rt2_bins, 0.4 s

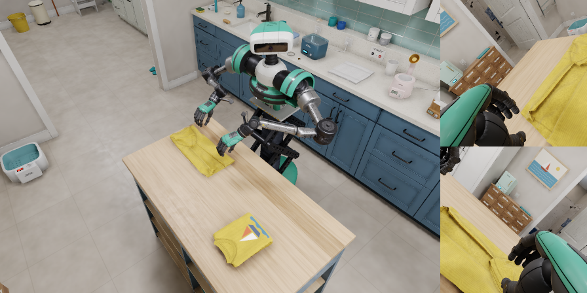R 457 -103 109, 43 6 -90, 88 17 43, 30, tips 15 24 124, 21 69 125, 4 70 126, -12 70 122, -27 72 110. L 510 173 134, 18 -10 -98, -89 41 -21, 30, tips 15 -25 124, 21 -69 126, 4 -69 125, -12 -70 121, -28 -72 109. Base. Camera 1151 1036 1200, -42 -59 -69, -79 61 -5

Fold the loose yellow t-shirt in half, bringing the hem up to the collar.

0 130 151 138 123 150 159 175 128 128 128 128 128 128 128 128 128 128 128 128 128 128 128 128 128 128 128 128 128 175 128 128 128 128 128 128 128 128 128 128 128 128 128 128 128 128 128 128
